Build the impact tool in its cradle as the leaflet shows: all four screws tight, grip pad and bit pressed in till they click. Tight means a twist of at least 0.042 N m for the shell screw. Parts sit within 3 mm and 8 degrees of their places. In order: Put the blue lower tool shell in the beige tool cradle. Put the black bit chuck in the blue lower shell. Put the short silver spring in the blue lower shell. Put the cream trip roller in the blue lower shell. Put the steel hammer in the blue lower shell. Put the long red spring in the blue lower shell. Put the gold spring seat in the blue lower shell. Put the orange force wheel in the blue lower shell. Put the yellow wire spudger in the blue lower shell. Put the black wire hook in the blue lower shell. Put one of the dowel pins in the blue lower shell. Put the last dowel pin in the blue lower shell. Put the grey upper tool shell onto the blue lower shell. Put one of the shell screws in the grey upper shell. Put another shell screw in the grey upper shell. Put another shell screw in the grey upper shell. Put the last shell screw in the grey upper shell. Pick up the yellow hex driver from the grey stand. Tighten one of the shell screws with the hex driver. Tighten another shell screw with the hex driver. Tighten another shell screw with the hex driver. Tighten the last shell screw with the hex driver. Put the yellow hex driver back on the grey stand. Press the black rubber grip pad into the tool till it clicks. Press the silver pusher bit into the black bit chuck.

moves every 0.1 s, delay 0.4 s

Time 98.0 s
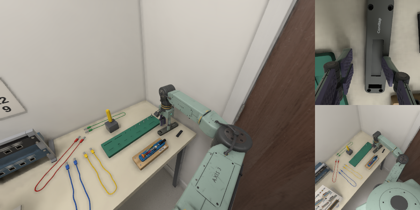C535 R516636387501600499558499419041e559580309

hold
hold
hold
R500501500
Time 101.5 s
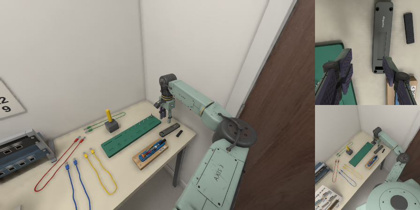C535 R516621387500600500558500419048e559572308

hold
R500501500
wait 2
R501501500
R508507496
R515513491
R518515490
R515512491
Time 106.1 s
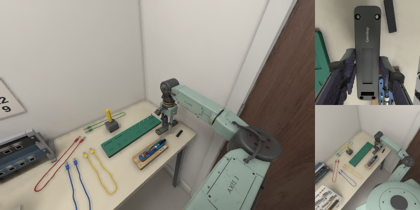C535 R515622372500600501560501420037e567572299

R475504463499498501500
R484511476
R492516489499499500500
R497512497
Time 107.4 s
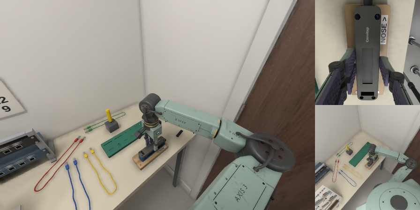C535 R496626343501600500565500424037e571573294

R500506500
R500505500
R500503500
hold
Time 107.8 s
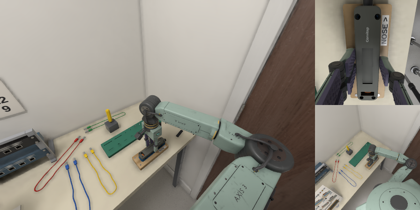C535 R496628343501600500565500424037e571574294

hold
R500501500500500500515
R500501500500500500511
hold
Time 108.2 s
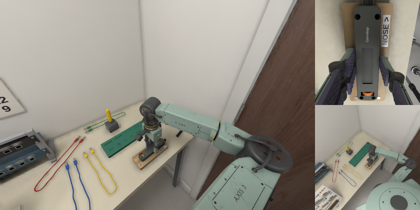C535 R496630343500600500565500424037e571575294

hold
R500494500
R500482500
R499474508501500500469
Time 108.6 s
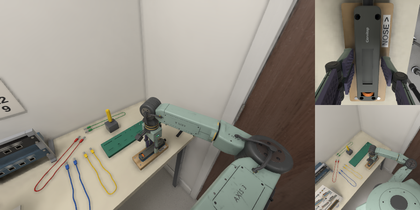C535 R496630343500600500565500424047e571576294

R496475524
R494483540
R492494549499499500500
R492501553
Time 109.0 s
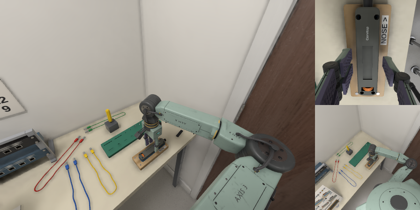C535 R496625344500600500565500424047e571574294

R492503554500499500500
R492503554501499500500
R492503554501499500500
R492503554501498500500
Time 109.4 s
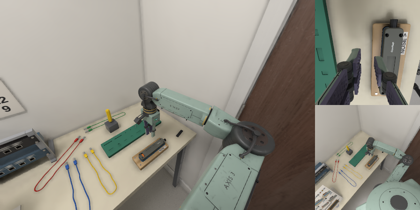C535 R493620363500600500566500425017e561570306

R492504553
R492506552
R493510547
R495515537502499500500
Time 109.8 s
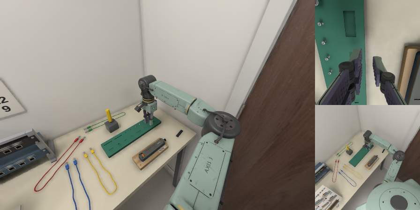C535 R490621383500600499567499426017e551571315

R498521520
R500520508
R500511502501500499500
hold
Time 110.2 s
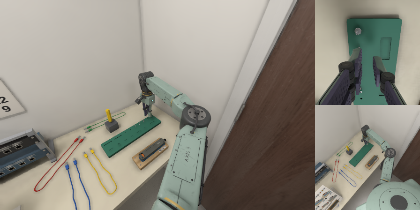C535 R487624405499600499568500427017e531573327

hold
hold
R500506499
R500511499500500500483
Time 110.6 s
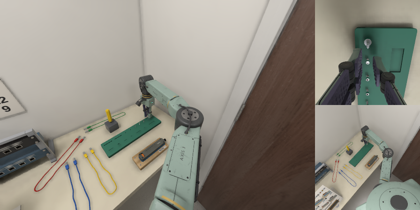C535 R487630407500600500568500427017e530575328

hold
R500503500
hold
R500500500
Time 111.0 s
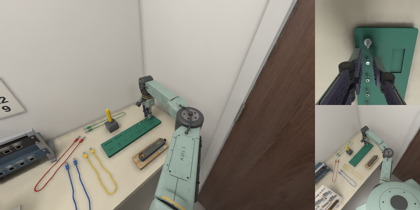C535 R487632407500600500568500427017e530576328

hold
hold
hold
R500488500
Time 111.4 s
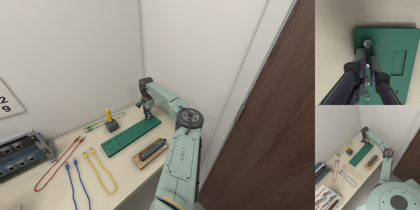C535 R487633407500600500568500427006e530577328

R501475498
R504466490
R509466479
R515476467500501500500
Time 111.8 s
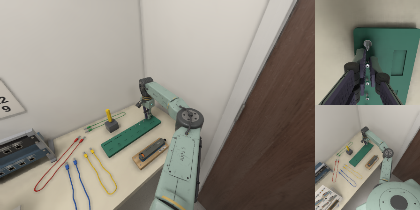C535 R487631407500600500568500427006e530576328

R519488458
R521494453499501501500
R521495453498502501500e540503472
R521495452e537501470
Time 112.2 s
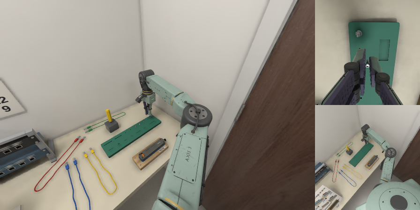C535 R489619401500600501568500427006e535570325

R521496452e535500468
R521496453499501500500e532500467
R520499456
R516509464
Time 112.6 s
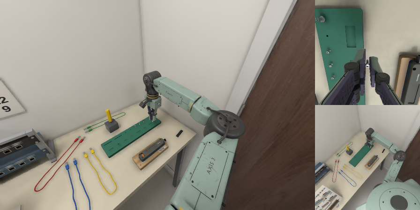C535 R497616381500600501567501426006e552569314

R510518476
R505522488498501500500
R502520496
R501512499
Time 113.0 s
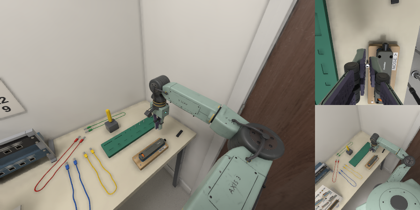C535 R506616361500600502566501425006e568570297

R500505500
hold
hold
R500501500
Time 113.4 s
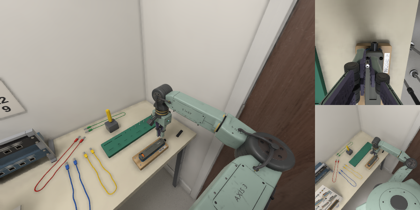C535 R508623358500600500565500424006e571573294

R500503500
R500505500
R500506500
R500506500
R500506500
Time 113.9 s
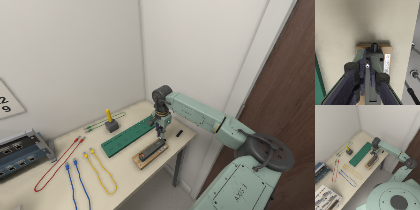C535 R507624358500600500565500424006e571574294

R500506500
R500506500
R500505499
hold
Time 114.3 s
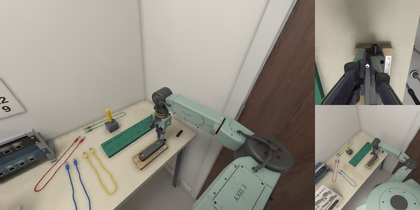C535 R508626358500600500565500424006e571575294

R500500500
hold
hold
hold
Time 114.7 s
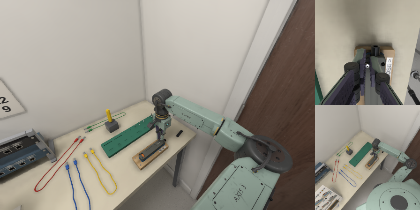C535 R507628358500600500565500424006e571576294

hold
hold
hold
hold
R500501499
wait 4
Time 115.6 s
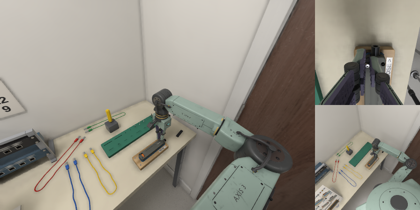C535 R507628358500600500565500424006e571576294

hold
hold
hold
hold
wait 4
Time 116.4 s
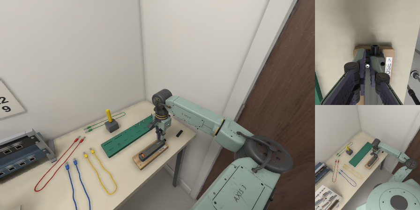C535 R507628358500600500565500424006e571576294

R501501500
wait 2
R500500500
hold
R500500500500500500514
R500500500500500500505
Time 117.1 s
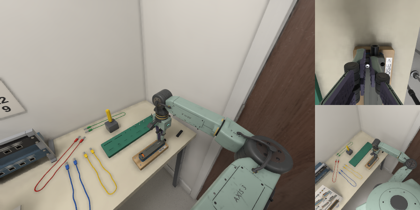C535 R508628358500600500565500424006e571576294

hold
hold
R500493500
R500481501
R495475508500500500506
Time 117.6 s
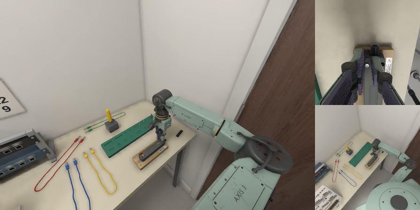C535 R508628358500600500565500424011e571576294

R486476521500499500500
R477486534
R472496541500499500500
R471504543501499500500
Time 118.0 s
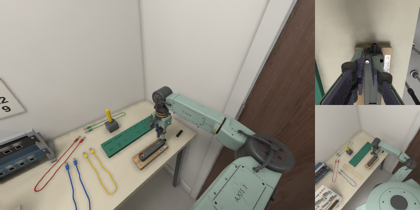C535 R507622359500600500565500424011e570573295

R471505544501499500500
R471506545501499500500
R471506544
R473508541501499500500
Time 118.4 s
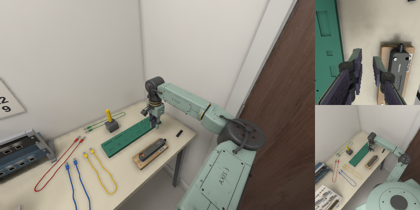C535 R497619375500600499567500425017e558570309

R476512538
R482518528501499499500
R491522515
R497519505502500500500
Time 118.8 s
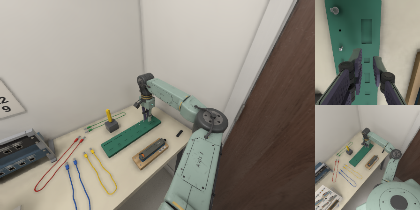C535 R485621393499600499568500426017e540571323

R501510501
hold
hold
hold
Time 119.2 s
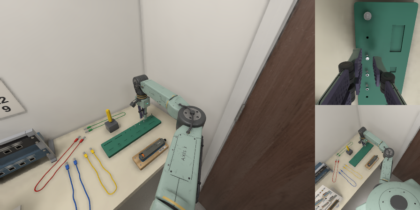C535 R480628401500600499568499427017e531574327

R500503500
R500506500
R501508500
R501507500
R500505500
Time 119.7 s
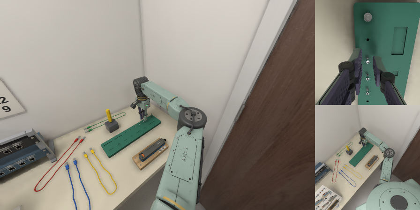C535 R480630401500600500568500427017e532575327

hold
hold
R500500500500500500483
hold
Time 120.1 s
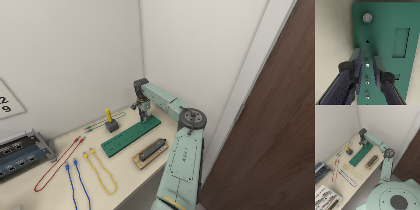C535 R480632401500600500568500427017e533576327

hold
hold
hold
hold
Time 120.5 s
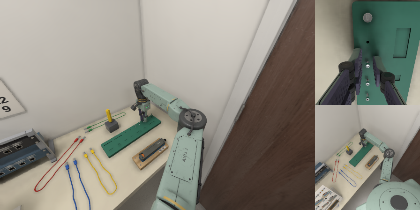C535 R480633401500600500568500427013e533577327

hold
hold
R500487500
R502473498
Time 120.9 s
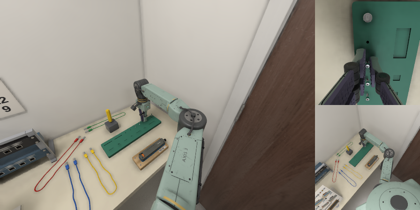C535 R480633401500600500568500427006e533577327

R508465489
R515466478
R523476467
R528488459499501500500
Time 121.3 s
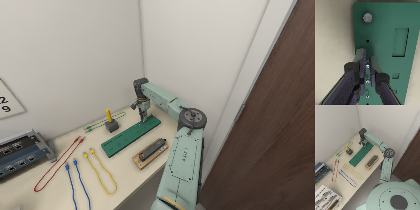C535 R480629401500600500568500427006e532576327

R530496456
R530496455499501500500e541503469
R530495455498501500500e538503467
R531495454498502500500
